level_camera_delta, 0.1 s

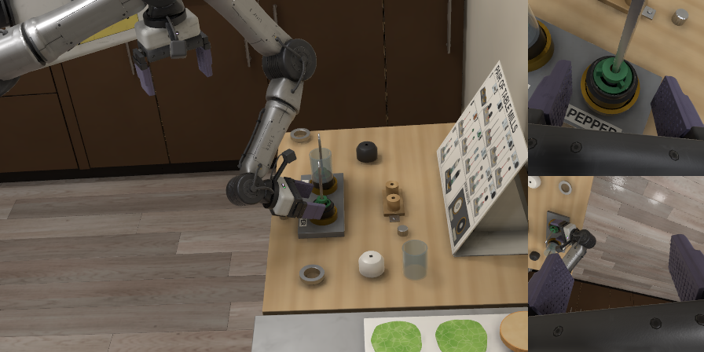R -222 664 1273, 0 100 0, -89 0 -45, 94. L -20 1213 1623, 86 45 24, 27 1 -96, 78. Base. Camera 2127, -6 57 82, 99 11 0

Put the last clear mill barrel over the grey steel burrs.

R500500500 L475480470499509504500 B500500500
